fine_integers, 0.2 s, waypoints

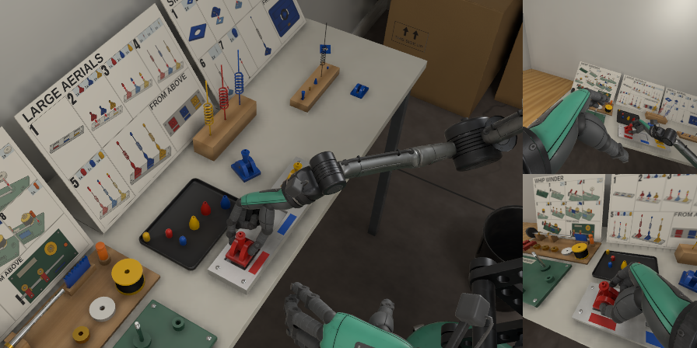R 606 -27 51, 22 60 -77, 94 -34 0, 17, tips 15 24 124, 15 67 125, 7 45 63, -11 43 56, -22 42 51. L 408 246 371, 21 -80 -57, -98 -14 -17, 96, tips 15 12 123, 21 -106 124, 4 -106 125, -13 -107 122, -28 -104 102. Base. Camera 423 661 1081, 13 -64 -76, -98 -20 0
60648,-2705,5089,-21664,-15135,-7746,1683,1495,2429,12421,1506,6737,12534,676,4487,6267,-1054,4254,5611,-2197,4150,5119,40778,24571,37136,17546,-16621,10798,9600,1503,1196,12309,2112,-10564,12424,396,-10617,12530,-1256,-10692,12153,-2814,-10437,10222,0,0,0

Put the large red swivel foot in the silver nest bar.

60653,-2753,4646,-21706,-15141,-7641,197,1612,4028,12022,1732,5148,12104,674,4489,6259,-1076,4281,5582,-2155,4147,5115,40771,24562,37139,17547,-16624,10798,9600,1501,1195,12310,2112,-10562,12425,396,-10616,12531,-1257,-10692,12153,-2815,-10436,10223,-2,-18,0
